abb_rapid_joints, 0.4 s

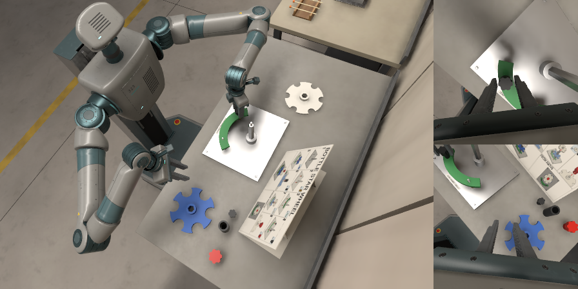R joints 73 57 -44 140 -87 100 39, 460 -233 201, 29 25 -92, 64 -77 0, 36. L joints 85 40 -81 125 -90 96 139, 484 162 81, -1 0 -100, 81 -58 -1, 43. Torso joints 637. Base. Camera 834 -398 1204, -29 30 -91, 87 49 -12
T_ROB_R: MoveAbsJ [72.5,56.9,-43.8,140.1,-86.9,100.1,38.7], vmax, fine, tool0;
T_ROB_R: g_MoveTo 36.0;
T_ROB_L: MoveAbsJ [84.6,40.3,-81.5,125.0,-90.1,96.4,138.8], vmax, fine, tool0;
T_ROB_L: g_MoveTo 43.2;
Set_torso [636.5];
Set_base [0.0,0.0,0.0];

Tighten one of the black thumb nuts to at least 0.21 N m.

T_ROB_L: MoveAbsJ [84.5,40.3,-81.3,125.1,-90.1,96.6,148.5], vmax, fine, tool0;
T_ROB_L: g_MoveTo 19.2;
